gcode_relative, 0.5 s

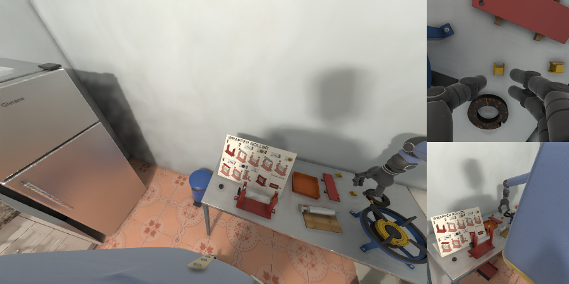R 850 -629 88, 2 -1 -100, 93 36 1, 35, tips 0 -29 176, 15 28 178, -15 28 178. Camera 134 22 877, 66 28 -70, 38 -92 -1

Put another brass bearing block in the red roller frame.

G91 G1 X1.2 Y-2.6 Z-16.7 A0.8 B1.9 C-1.3 S35.1
